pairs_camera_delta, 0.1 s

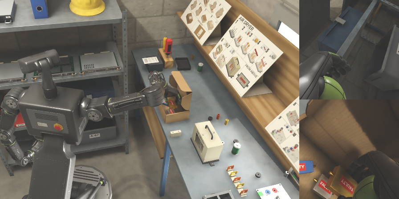R 141 17 1738, 7 88 47, 96 -19 20, 42, tips 15 17 124, 21 74 126, 4 74 125, -14 70 122, -28 70 109. L -774 339 2048, 3 1 100, -62 79 1, 65, tips 15 -7 124, 21 -87 125, 4 -87 125, -13 -87 122, -27 -89 109. Base. Camera 2121, 4 -74 -67

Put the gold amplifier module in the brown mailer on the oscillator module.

R: position x=-1 y=+25 z=+25 grip=-15 thumb thumb_x=+1 thumb_y=+27 thumb_z=-6 index index_x=+0 index_y=-14 index_z=-3 middle middle_x=+0 middle_y=-9 middle_z=-2 ring ring_x=+0 ring_y=-3 ring_z=-1 little little_x=+0 little_y=+0 little_z=+0 | L: position x=+0 y=+0 z=+0 rotation rx=-0.1 ry=+0.0 rz=+0.0 grip=+1 thumb thumb_x=+0 thumb_y=+0 thumb_z=+0 index index_x=+0 index_y=+0 index_z=+0 middle middle_x=+0 middle_y=+1 middle_z=+0 ring ring_x=+0 ring_y=+0 ring_z=+0 little little_x=+0 little_y=+0 little_z=+0
